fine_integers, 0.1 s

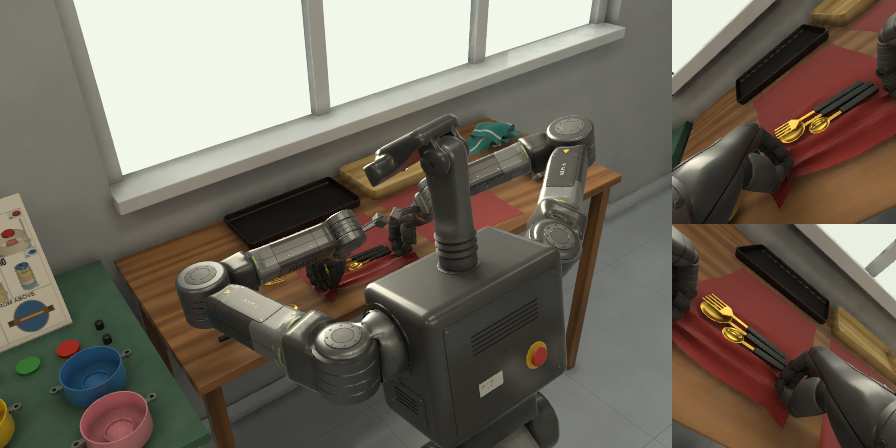R 467 -207 18, -7 4 -100, 100 0 -7, 0, tips 15 49 120, 21 56 125, 4 54 123, -12 53 122, -28 56 109. L 473 -13 18, -6 -5 -100, -100 0 6, 0, tips 13 -49 120, 21 -53 125, 4 -53 124, -12 -50 122, -28 -52 109. Base. Camera -510 584 937, 71 -44 -55, -56 -83 -6
46722,-20714,1765,-21686,-21625,239,0,1483,4920,11996,2092,5586,12458,391,5433,12262,-1208,5323,12150,-2797,5584,10930,47323,-1262,1809,21677,-21661,-196,0,1308,-4888,12047,2069,-5310,12484,402,-5293,12361,-1245,-4960,12164,-2787,-5210,10935,0,0,0

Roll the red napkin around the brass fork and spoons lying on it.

47142,-20693,2740,-21499,-21422,622,0,1836,6394,11221,1992,4286,11958,416,5305,12233,-1209,5316,12152,-2798,5484,10930,47720,-1144,2801,21503,-21468,-605,0,1827,-6512,11233,2009,-3909,11880,473,-4944,12211,-1245,-5035,12163,-2777,-5206,10936,15,12,-2
